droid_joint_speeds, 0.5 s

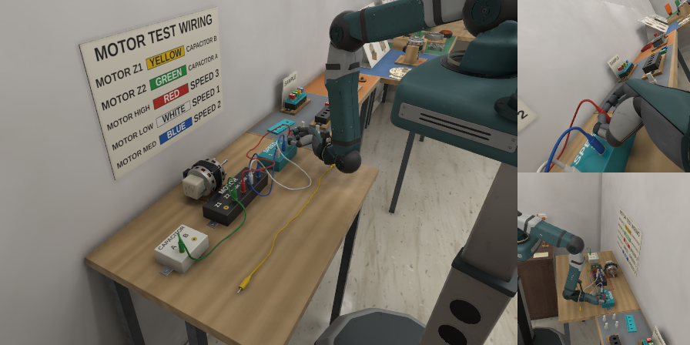R joints 9 101 95 -101 82, 560 -46 910, 88 46 -15, 47 -88 6, 0, tips 19 36 106, 18 57 107, 6 46 63. Torso joints 891. Camera -113 794 1492, 57 -60 -56, -72 -69 0

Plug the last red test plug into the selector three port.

[0.00, -0.04, 0.05, -0.01, 0.00, 1.00, 0.000, -0.014, 0.007, -0.002, 0.010, 0.008, 0.000, 0.000, -0.002, 0.000]
